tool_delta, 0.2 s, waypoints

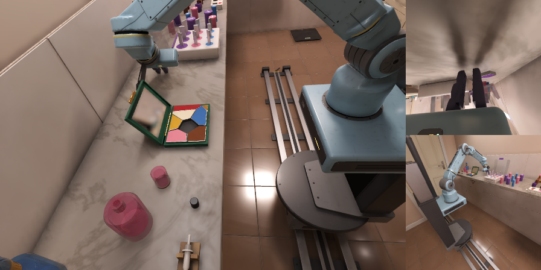R -182 351 619, 4 83 55, -100 0 8, 14. Base. Camera 1261, -9 74 67, 99 12 0

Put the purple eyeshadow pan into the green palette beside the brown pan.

R480508499 B500500500
